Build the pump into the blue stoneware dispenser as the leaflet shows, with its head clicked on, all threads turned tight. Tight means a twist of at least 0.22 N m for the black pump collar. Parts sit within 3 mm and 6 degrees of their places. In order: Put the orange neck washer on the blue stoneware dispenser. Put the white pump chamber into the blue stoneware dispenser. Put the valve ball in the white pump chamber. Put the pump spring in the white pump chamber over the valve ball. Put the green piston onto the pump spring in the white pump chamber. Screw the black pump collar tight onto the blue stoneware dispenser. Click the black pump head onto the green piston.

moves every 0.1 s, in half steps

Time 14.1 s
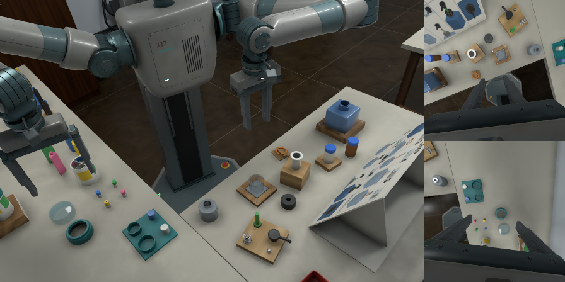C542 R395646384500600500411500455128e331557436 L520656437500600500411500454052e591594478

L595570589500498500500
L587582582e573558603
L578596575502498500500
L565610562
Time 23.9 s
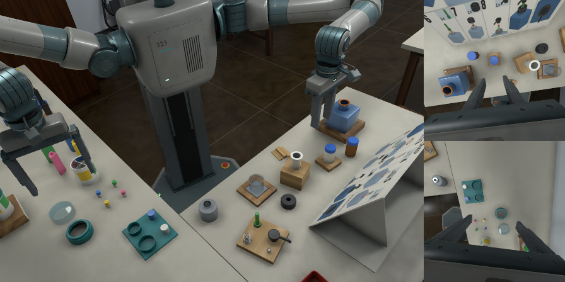C542 R395646384500600500411500455128e331556436 L568671450500600500424500435050e613610519

L409502399e453494360
L409506401e450494370
L412512404
L426518421
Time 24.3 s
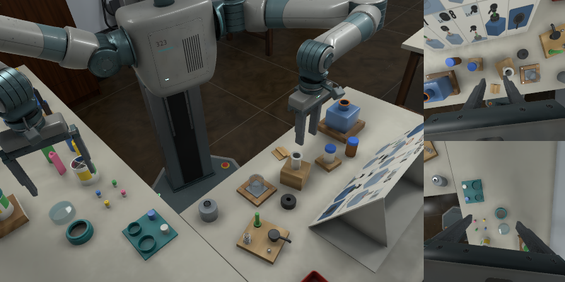C542 R395646384500600500411500455128e331556436 L554672434500600500424500435050e606609498

L446522444
L469520468
hold
hold
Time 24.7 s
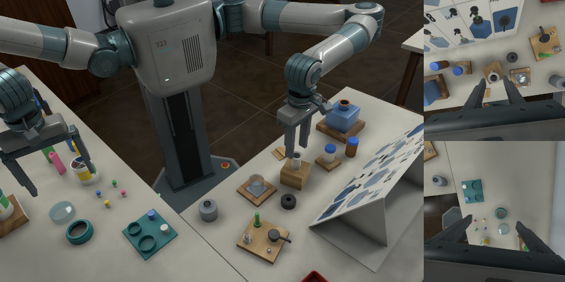C542 R395646384500600500411500455128e331556436 L545676425500600500424500435050e601611489

hold
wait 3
L502498502
L504498504
hold
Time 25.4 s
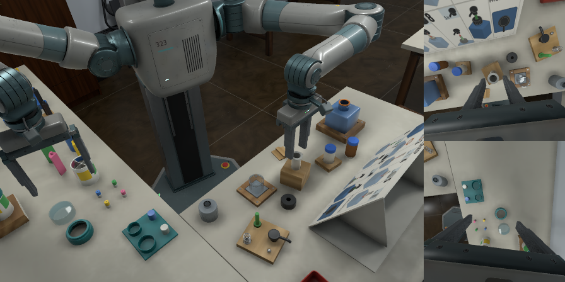C542 R395646384500600500411500455128e331556436 L545676425500600500424499435050e601611489

hold
hold
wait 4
L504508502
L506518503
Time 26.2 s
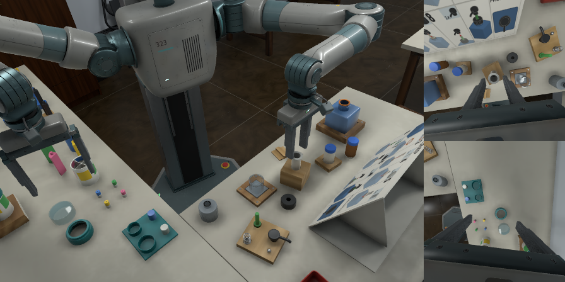C542 R395646384500600500411500455128e331556436 L545676425500600500424499435050e601611489

L506528503
L504530502
L502522502
hold
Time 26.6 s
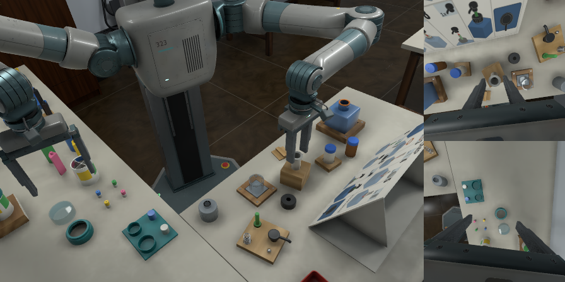C542 R395646384500600500411500455128e331556436 L546681425500600500424499435050e602614490

hold
hold
hold
L500498502500500500482
hold
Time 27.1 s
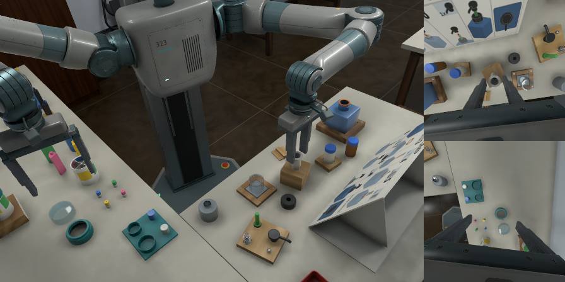C542 R395646384500600500411500455128e331556436 L546681425500600500424499435047e602614490

hold
hold
L502488502500500500497
L502472502
L502446502
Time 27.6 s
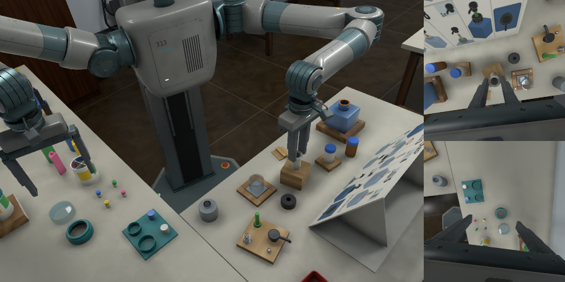C542 R395646384500600500411500455128e331556436 L546680425500600500424500435034e601613490

L500424504
L505404509
L514392520
L532394540e514444538
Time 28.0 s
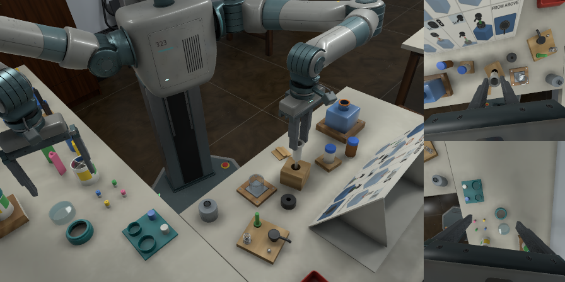C542 R395646384500600500411500455128e331556436 L546669425500600500424500435034e602607491

L555408565e528450570
L575430587
L589450603
L594466611
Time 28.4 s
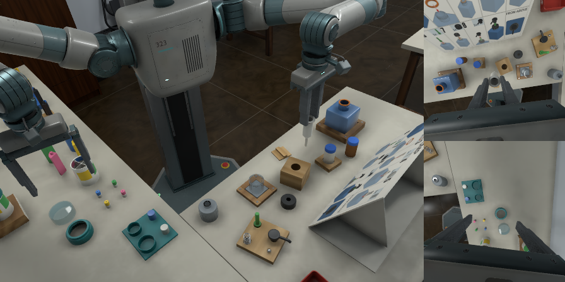C542 R395646384500600500411500455128e331556436 L557654437500600499424499435034e607600504

L596476612
L596482614
L596484614e528510640
L598486614
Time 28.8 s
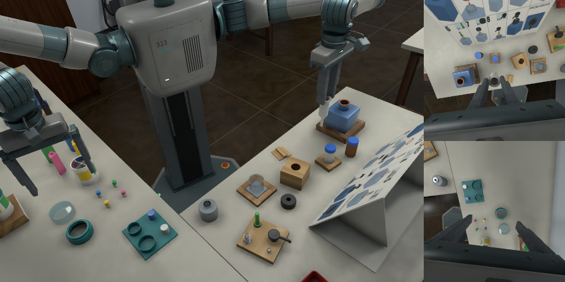C542 R395646384500600500411500455128e331556436 L572651454499600499424499435034e614602526

L598488614
L596490614
L596492614
L585496600
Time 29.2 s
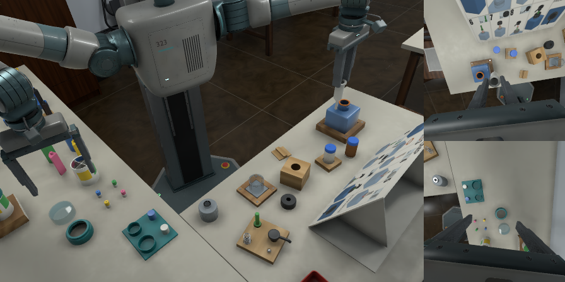C542 R395646384500600500411500455128e331556436 L587649471499600499424499435034e615605549

L567502580
L544504553
L523504531
L511500513
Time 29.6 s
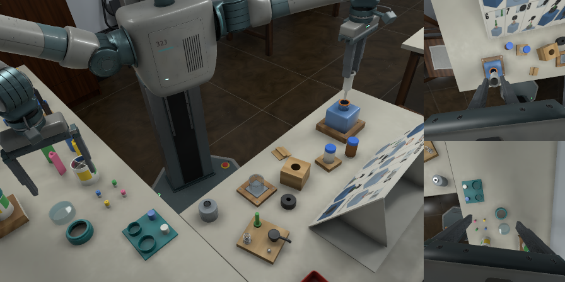C542 R395645384500600500411500455128e331556436 L596650481499600499424499435034e614608561

hold
L500498502
hold
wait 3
L496498500
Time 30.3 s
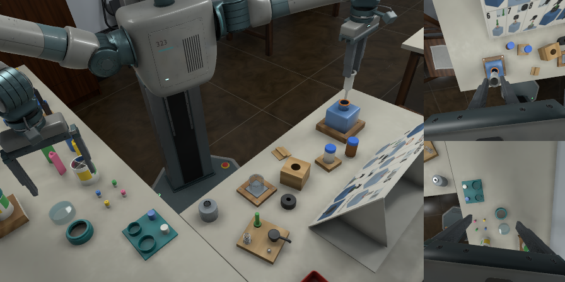C542 R395646384500600500411500455128e331556436 L597650482500600500424500435034e614608561

hold
hold
hold
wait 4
L498516502
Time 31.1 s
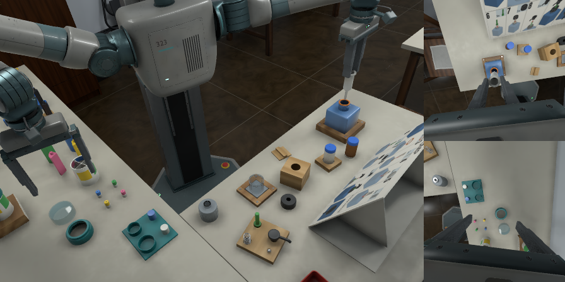C542 R395646384500600500411500455128e331556436 L597650482500600500424500435034e614608561

L498534502
L498556504
L500566504
L500564502
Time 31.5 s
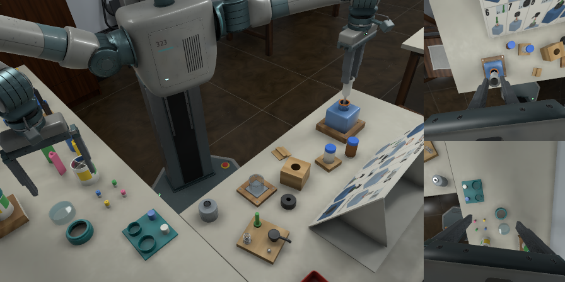C542 R395646384500600500411500455128e331556436 L597657482500600500424500435034e614610562

L498556502
L498552502
L498554502
L500564502e497508508
